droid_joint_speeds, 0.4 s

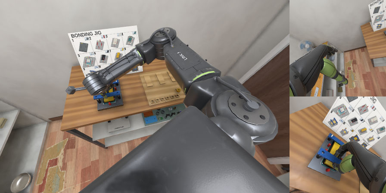R joints 88 23 -105 106 48 -88 113, 487 -69 85, -1 1 -100, 92 -39 -1, 19, tips 16 28 124, 24 62 125, 6 62 125, -10 43 56, -22 42 51. L joints 126 70 -74 100 92 -105 31, 402 371 477, 0 0 -100, -100 0 0, 96, tips 15 12 123, 21 -106 124, 4 -106 125, -13 -107 122, -28 -104 102. Torso joints 420. Base. Head -37 56. Camera 80 -40 577, 44 -33 -83, -60 -80 0

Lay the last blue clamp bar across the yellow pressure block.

[-0.02, -0.01, -0.01, -0.02, -0.02, 0.01, 0.01, 0.95, 0.000, 0.000, 0.000, 0.000, 0.000, 0.000, 0.000, 0.000, 0.000, 0.000, 0.000, 0.000, 0.000, 0.000, 0.000, 0.00, 0.00, 0.00, 0.00, 0.00, 0.00, 0.00, 0.00, 0.000, 0.000, 0.000, 0.000, 0.000, 0.000, 0.000, 0.000, 0.000, 0.000, 0.000, 0.000, 0.000, 0.000, 0.000, 0.000, 0.000, 0.000, 0.000, 0.00, 0.00]
